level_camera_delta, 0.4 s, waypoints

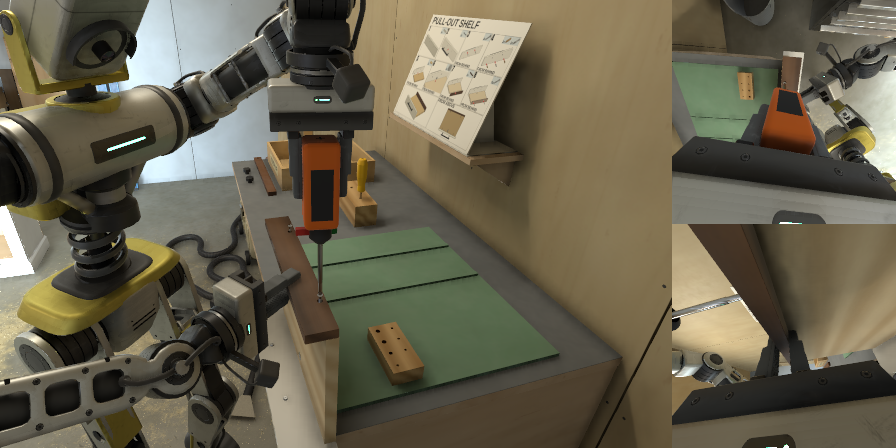R -59 376 506, 60 0 80, 0 100 0, 14. L -15 200 464, 0 100 -1, -99 0 -14, 42. Base. Camera 1431, 1 48 88, 100 -2 0

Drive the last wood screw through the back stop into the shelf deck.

R501501500500500500486 L501514498501501500490 B500500500
